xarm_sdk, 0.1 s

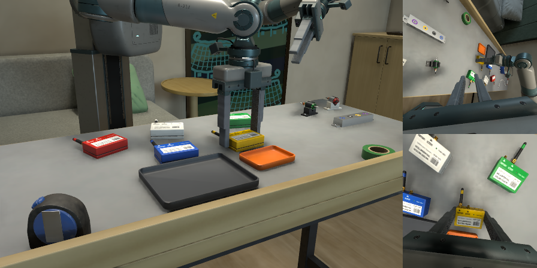R 722 -483 816, 0 -1 -100, 50 87 0, 79. L 764 -178 974, -10 -75 -66, -7 -65 75, 28. Camera 992 -1201 1095, -43 84 -34, 89 46 0
right.set_servo_cartesian([722.4, -482.9, 816.0, -179.8, 0.4, 150.2])
right.set_gripper_position(525)
left.set_servo_cartesian([763.7, -178.4, 973.5, 131.0, 0.7, -7.0])
left.set_gripper_position(183)

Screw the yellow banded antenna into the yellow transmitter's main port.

right.set_servo_cartesian([722.1, -482.5, 815.4, -179.7, 0.4, 150.2])
right.set_gripper_position(704)
